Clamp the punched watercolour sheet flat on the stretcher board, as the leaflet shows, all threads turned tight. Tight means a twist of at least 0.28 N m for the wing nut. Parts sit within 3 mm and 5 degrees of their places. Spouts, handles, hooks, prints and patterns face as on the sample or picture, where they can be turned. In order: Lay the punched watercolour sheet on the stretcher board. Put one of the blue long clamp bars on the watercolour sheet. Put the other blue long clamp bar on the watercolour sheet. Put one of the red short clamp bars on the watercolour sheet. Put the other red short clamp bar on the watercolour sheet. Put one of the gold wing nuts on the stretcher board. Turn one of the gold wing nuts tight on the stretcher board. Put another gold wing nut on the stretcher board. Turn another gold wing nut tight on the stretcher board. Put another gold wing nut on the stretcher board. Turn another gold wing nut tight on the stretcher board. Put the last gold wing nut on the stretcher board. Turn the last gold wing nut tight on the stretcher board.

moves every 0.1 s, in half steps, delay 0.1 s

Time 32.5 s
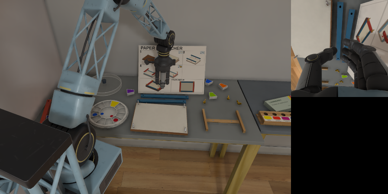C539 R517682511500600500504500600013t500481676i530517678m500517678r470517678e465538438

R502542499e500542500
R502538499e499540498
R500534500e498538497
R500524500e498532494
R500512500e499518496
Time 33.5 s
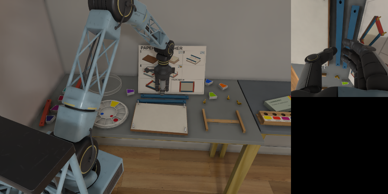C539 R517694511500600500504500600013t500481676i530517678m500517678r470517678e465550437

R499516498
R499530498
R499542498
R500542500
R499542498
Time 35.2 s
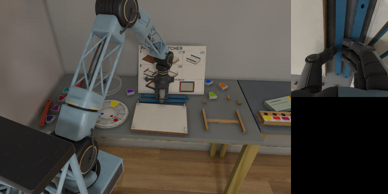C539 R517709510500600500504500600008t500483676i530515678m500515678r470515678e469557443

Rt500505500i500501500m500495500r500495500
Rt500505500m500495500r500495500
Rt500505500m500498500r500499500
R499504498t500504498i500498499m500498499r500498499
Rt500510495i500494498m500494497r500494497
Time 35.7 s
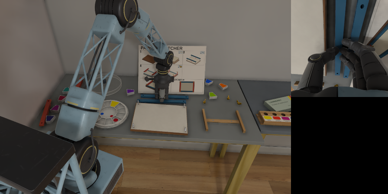C539 R517708510500600500504500600001t500488677i530515678m500512679r470512679e469557443

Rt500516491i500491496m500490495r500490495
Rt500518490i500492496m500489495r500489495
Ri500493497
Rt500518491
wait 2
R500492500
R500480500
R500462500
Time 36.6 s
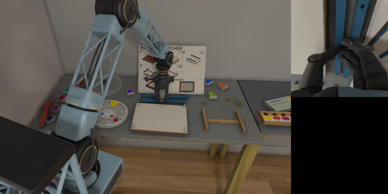C539 R517708510500600500504500600001t500487676i530512677m500512678r470512678e469557443

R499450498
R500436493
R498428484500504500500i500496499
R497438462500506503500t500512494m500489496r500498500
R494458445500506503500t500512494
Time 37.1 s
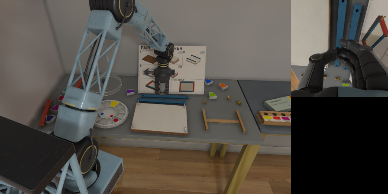C539 R517695509501600500505500600000t500494673i530506674m500511678r470502674e465550436

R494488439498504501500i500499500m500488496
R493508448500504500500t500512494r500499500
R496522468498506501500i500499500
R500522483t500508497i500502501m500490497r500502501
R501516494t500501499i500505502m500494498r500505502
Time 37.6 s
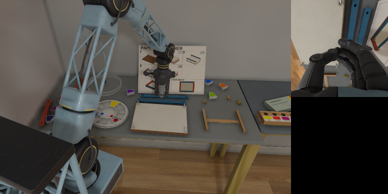C539 R515691497500600500510500600000t500494673i530504674m500512678r470500674e464543428

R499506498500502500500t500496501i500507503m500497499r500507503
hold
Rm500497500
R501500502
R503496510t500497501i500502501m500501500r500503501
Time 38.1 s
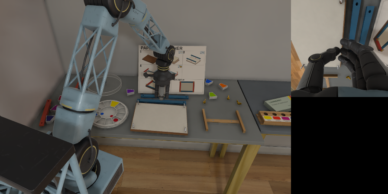C539 R515693496499600500511500599000t500490675i530511677m500511678r470507677e464544429

R502492523500498500500t500493501i500505501m500505500r500507501
R502486539t500491501i500506501m500507500r500510501
R504486549m500506500
R505498554500498500500
R506510548m500501500
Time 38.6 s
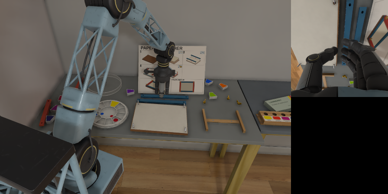C539 R516691503499600500510500599010t500482676i530516678m500516678r470515678e465546431

R503520530
R501522512502498499500
hold
R500506500
hold
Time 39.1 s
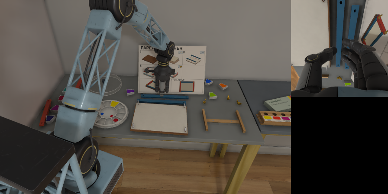C539 R517695510500600500509500600014t500481676i530517678m500517678r470517678e466550437

hold
R500510500
R500520500
R503534500499500498500
R503540500
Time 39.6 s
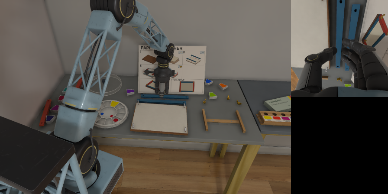C539 R517698510500600500509500600014t500481676i530517678m500517678r470517678e467551437

R500542500
R500538500
R500528500
R500522500
R500514500
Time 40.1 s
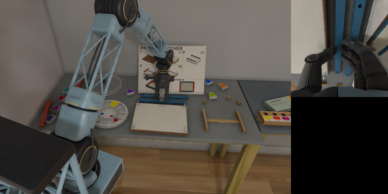C539 R517707510500600499509500600014t500481676i530517678m500517678r470517678e469556442

R500508500
hold
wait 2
Rt500503500i500496500m500496500r500496500
Rt500505500i500494500m500494500r500494500
hold
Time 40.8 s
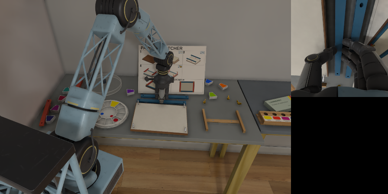C539 R517709510500600500509500600013t500481676i530516678m500517678r470517678e469557443

Rt500505500i500494500m500494500r500494500
Rt500505500i500494499m500494499r500494499
Rt500505500
Rt500503499i500497499m500498499r500498499
Rt500510495i500494497m500495497r500495497
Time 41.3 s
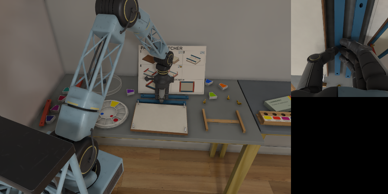C539 R517708510500600500509500600001t500486677i530509679m500510679r470510679e469557443

Rt500517492i500491496m500491496r500491496
Rt500519490i500490495m500490495r500490495
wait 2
R500496500
R500490500
R502486499
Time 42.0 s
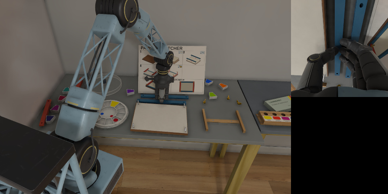C539 R517708510500600500509500600001t500486676i530510678m500510678r470510678e469556442

R502486499
R500490500
hold
hold
hold
R500490500
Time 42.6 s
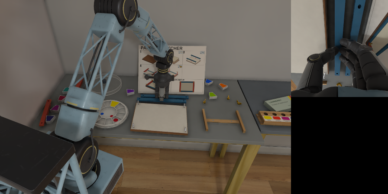C539 R517706510500600500509500600001t500486676i530510678m500510678r470510678e468555441

R500478500
R500464497
R500456497
R500444493
R498438484500502500500
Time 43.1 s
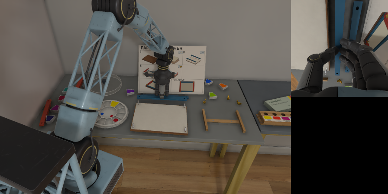C539 R517699510500600500509500600001t500486676i530510678m500510678r470510678e467552438

R495448464
R493468448
R494492445500502500500
R496510455
R497522472498502501500
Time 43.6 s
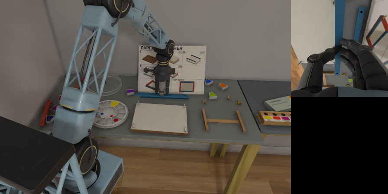C539 R516689500501600500510500599001t500486676i530510678m500510678r470510678e464543429

R499522488498502501500
R499514496
hold
hold
hold
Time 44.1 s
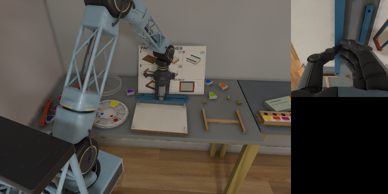C539 R515693496500600500511500599001t500486676i530510678m500510678r470510678e465544429

R501506502
R501510502501500502500
R501514502
R501512502
R500510500
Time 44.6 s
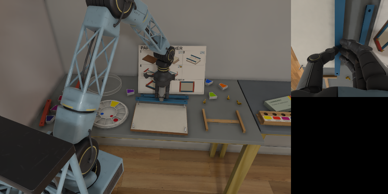C539 R516695497500600500511500599001t500486676i530510678m500510678r470510678e466544429

R500510500
R500512500
R500512500
R500508500
hold
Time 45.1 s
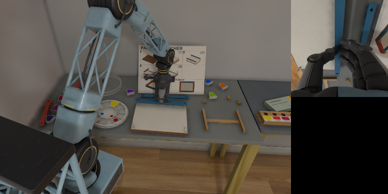C539 R516698497500600500511500599001t500486676i530510678m500510678r470510678e467546431

hold
R500508500
R500516500
R500522500e499510516
R500520500e498510514
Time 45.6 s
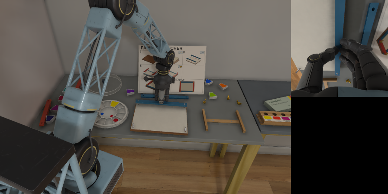C539 R516700497500600500511500599001t500486676i530510678m500510678r470510678e467547432

R500516500
R500510500
R500504500
hold
hold
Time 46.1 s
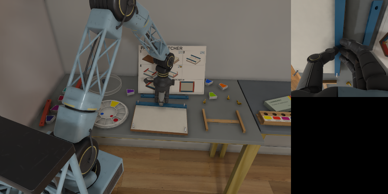C539 R516703497500600500511500599001t500486676i530510678m500510678r470510678e467548434

R500498500t500516492i500491496m500492496r500492496
R500496500t500507496i500499498m500499498r500499498
R500494500t500495499i500508500m500508500r500508500
R500494500t500491500i500511500m500511500r500511500
R500488500t500489501i500511501m500512501r500511501
R500484500t500492501i500507500m500506500r500506500
R500486500t500497500i500502500m500502500r500502500
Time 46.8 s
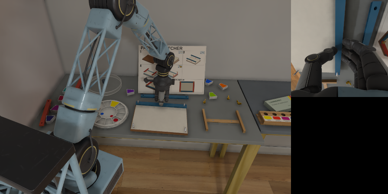C539 R516701497500600500511500599019t500478676i530520678m500521678r470520678e466547433

hold
hold
R500486500t500502500i500498500m500499500r500499500
R501468502t500504500i500496500m500496500r500496500
R505448516t500506498i500497499m500497499r500497499
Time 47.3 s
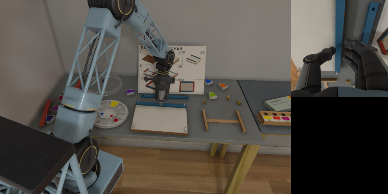C539 R516699497500600500511500599021t500477676i530521678m500521678r470521678e466547432

R509440536502498499500t500501500i500499500m500499500r500500501
R519454568503498500500r500501500
R527478592503496500500t500508498i500496499m500496499r500496499
R529508598504496499500t500500501i500499500m500500501r500499500
R522524583504496499500t500502500i500499500m500499500r500499500
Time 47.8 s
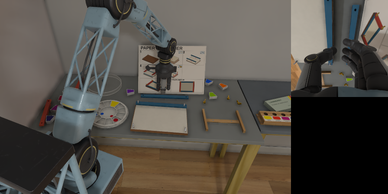C539 R520688512500600502509498600012t500482675i530517678m500517677r470518677e467550436

R514532549506496498500t500507497i500495499m500496499r500496499
R511534524506496498500t500498501i500501501m500499501r500500501
R503522508m500500501
R498508501503500500500i500503501m500502501
hold
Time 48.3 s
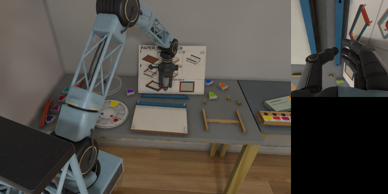C539 R523695522500600505507495600009t500484675i530516678m500516678r470517678e470556441

hold
R499510498
R499522498502500499500
R500536500
R500540500
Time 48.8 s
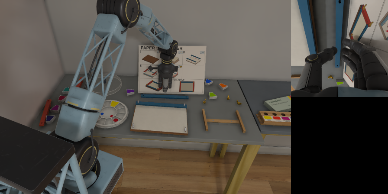C539 R522697522500600506507494600013t500481676i530517678m500517678r470517678e471556441

R500540500
R502536499
R503528500
R500522500
R500514500
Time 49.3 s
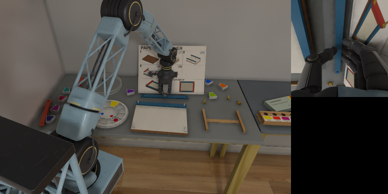C539 R522707522501600506507494600013t500481676i530517678m500517678r470517678e473560445

R500510500
hold
hold
hold
Rt500503500i500496500m500496500r500496500
Rt500505500i500495500m500495500r500494500
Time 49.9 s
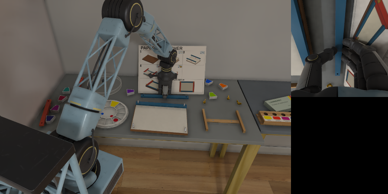C539 R522709522501600506507494600013t500481676i530517678m500517678r470517678e473562445

Ri500495500m500495500
Rt500505500i500494500m500494500r500494500
Rt500505500i500494500m500494500r500493500
Rt500506499i500499499m500499499r500498499
Rt500503500i500497499m500497499r500497499
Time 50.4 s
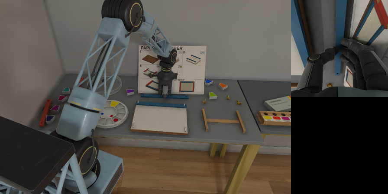C539 R522708522501600507507493600003t500486676i530512679m500512679r470512679e473561445

Rt500506497i500495497m500495497r500494497
Rt500512494i500490496m500490496r500490496
Rt500518491i500487495m500487495r500487495
hold
hold
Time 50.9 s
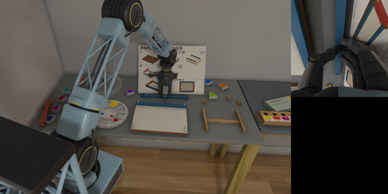C539 R522708522501600506507494600001t500487676i530512679m500512679r470511679e473561445

R499502498m500488495r500487494
R499500498
R499492498
R502480499
R502462499
R500446497
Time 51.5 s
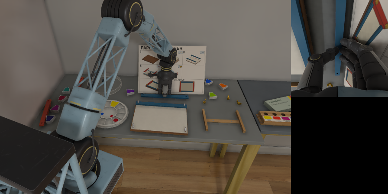C539 R522706522501600506507494600001t500487676i530511679m500511679r470511679e472559444

R498432487
R496428471498500501500
R491436442
R485450416498502501500e471442442
R482468399497502500500
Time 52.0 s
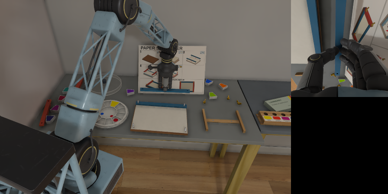C539 R521691516500600506507494600001t500487676i530511679m500511679r470511679e469550435

R480482393496502501500
R482496389
R483498388
R480500390496500501500
R480500390496502501500
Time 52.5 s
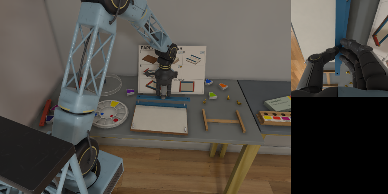C539 R516686486500600505508495600001t500487676i530511679m500511679r470511679e463535416

R481502392
R481504392497502502500
R481508402
R485512414496502501500
R487518430
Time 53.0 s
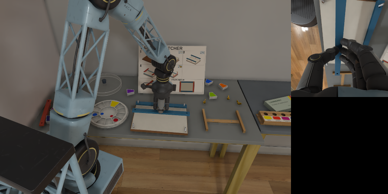C539 R512688459500600503510497599001t500487676i530511679m500511679r470511679e460529402

R492522446496502501500
R495526466
R498524484
R499516496497500500500
hold
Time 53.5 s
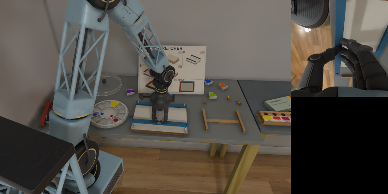C539 R510693449499600501511499599001t500487676i530511679m500511679r470511679e461529402

R500500500
hold
hold
R500502503
R501504504
R501506504
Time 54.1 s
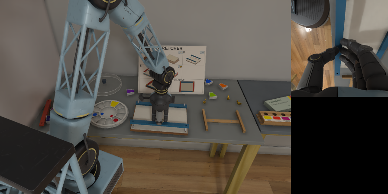C539 R510694449500600500511500599001t500487676i530511679m500511679r470511679e461529403

R501508502502500499500
R500510500
R500512500
R500512500
R500512500
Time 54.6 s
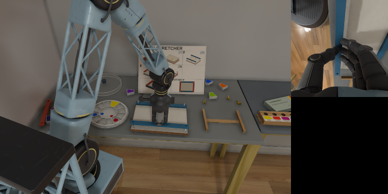C539 R510696449500600501511499599001t500487676i530511679m500511679r470511679e462530405

R500508500
hold
hold
hold
R499506498
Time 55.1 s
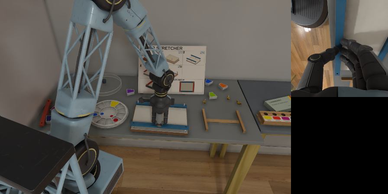C539 R510698449500600501511499599001t500487676i530511679m500511679r470511679e463531406

R500514497
R500520497
R499520498
R499518498
R499512498
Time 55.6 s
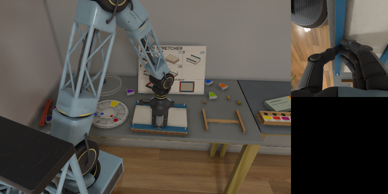C539 R510702449500600501511499599001t500487676i530511679m500511679r470511679e465532408

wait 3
R500498497t500516492i500490496m500490496r500490496
R500496497t500506495i500498497m500498497r500498497
R500496497t500494499i500507499m500507499r500507499
R500492497t500490500i500510499m500510499r500510499
R499486498t500488501i500510500m500510500r500510500
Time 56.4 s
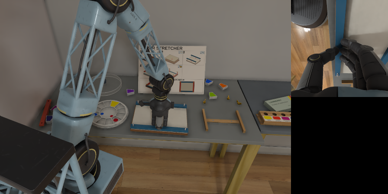C539 R510702449500600501511499599002t500487675i530512678m500512678r470512678e466533408

R500482500t500492501i500506500m500506500r500506500
R500488500
hold
hold
R500484500t500497500i500502500m500502500r500503500
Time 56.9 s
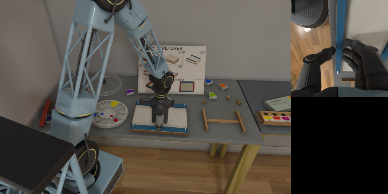C539 R510700449500600501511499599022t500477676i530521678m500521677r470521678e464531406

R498466501t500495500i500505500m500505500r500505500
R492442506502496496500
R480432513505490494500
R452436533513482490500
R428452554519476486500
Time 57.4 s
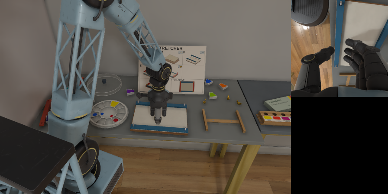C539 R507688451503600503506496600031t500472676i530526678m500526678r470526678e458527399

R413472567521470484500
R407486570519470486500
R407496569519470488500
R407500572518470491500
R405502574515470494500
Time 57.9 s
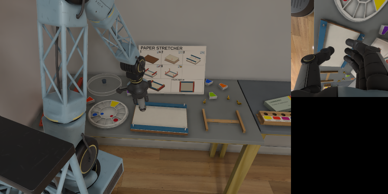C539 R485682468512597522480480596031t500472676i530526678m500526678r470526678e445522390

R408502574514470495500
R406502575510470497500
R407500572506470498500
R408500574504470499500
R408500574503470498500
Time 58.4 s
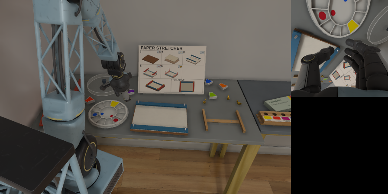C539 R459683489508594533452474584031t500472676i530526678m500526678r470526678e440524398

R408500574505470496500
R408500574505470496500
R408500574504472499500e478516544
R411500574503472498500e476518545
R408500574505470496500e476520545
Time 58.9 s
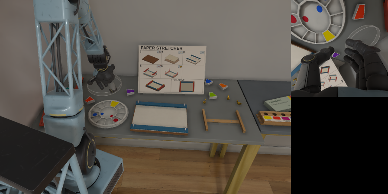C539 R437683506502593537434473570031t500472676i530526678m500526678r470526678e435527407

R408500574506470495500e478520544
R408500574505470496500e480522547
R408500574501472494500
R409500576496472495500
R406498575491470494500
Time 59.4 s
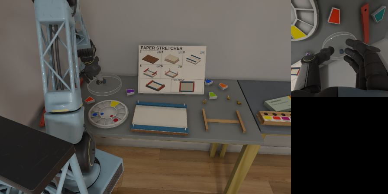C539 R413683525497592538417476550031t500472676i530526678m500526678r470526678e428533419

R409500576487470492500
R408504577484472492500
R408512574478472491500
R417522572474472492500
R432538559476472491500
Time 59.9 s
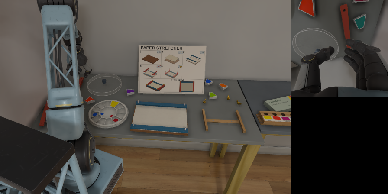C539 R388685546496598519404491528031t500472676i530526678m500526678r470526678e421550442

R448552544478470491500
R471550524477470492500
R488542514478472494500
R499524506485482496500
hold
